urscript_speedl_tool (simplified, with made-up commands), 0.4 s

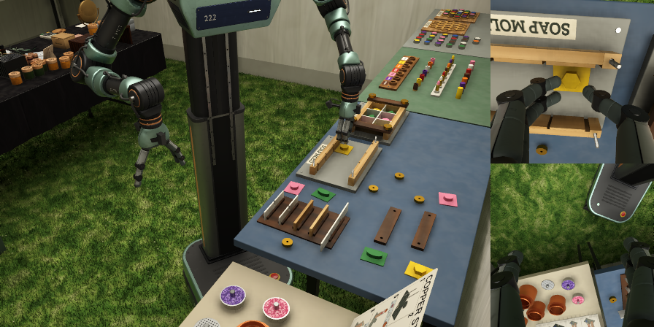R -267 689 1032, 0 100 0, 69 0 72, 126, tips 0 -75 146, 12 74 147, -12 74 147. L 338 814 1402, -1 100 -3, 51 3 86, 28, tips 0 22 144, 12 -22 146, -12 -22 146. Base. Camera 881, -2 55 84, 100 4 0

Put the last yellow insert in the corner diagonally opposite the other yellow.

right: speedl(in_tool([0.000, 0.001, 0.000, 0.00, 0.00, 0.00]), a=5)
right: rq_move(0)
right: set_thumb([0.000, 0.000, 0.000])
right: set_index([0.000, 0.000, 0.000])
right: set_middle([0.000, 0.000, 0.000])
left: speedl(in_tool([0.000, -0.004, -0.120, 0.00, 0.00, 0.00]), a=5)
left: rq_move(191)
left: set_thumb([0.000, 0.004, 0.001])
left: set_index([0.000, -0.003, 0.000])
left: set_middle([0.000, -0.004, 0.000])
set_base([0.000, 0.000, 0.000])
